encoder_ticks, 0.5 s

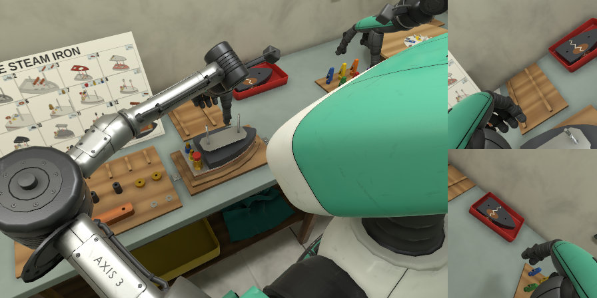R joints 100 112 -57 130 91 -80 32, 380 -419 242, 1 0 -100, 98 -20 1, 96, tips 15 -12 123, 24 106 124, 6 106 125, -10 40 66, -21 40 59. L joints 121 19 -94 103 72 -73 78, 512 -87 182, 0 -9 -100, -98 21 -2, 59, tips 15 -10 124, 21 -84 126, 4 -84 126, -13 -85 122, -27 -85 109. Torso joints 173. Base. Camera 73 240 655, 53 -40 -75, -63 -78 -2
3180,3322,1400,3528,3084,1133,2412,96,15,-12,123,24,106,124,6,106,125,-10,40,66,-21,40,59,3423,2267,981,3214,2868,1218,2932,59,15,-10,124,21,-84,126,4,-84,126,-13,-85,122,-27,-85,109,173,0,0,2048

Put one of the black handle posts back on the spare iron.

3181,3321,1403,3525,3085,1130,2411,96,15,-13,123,24,106,124,6,107,125,-10,40,66,-21,40,59,3427,2472,948,3288,2880,1259,2798,51,15,-17,124,21,-80,126,4,-81,125,-13,-79,122,-27,-81,109,171,0,0,2048
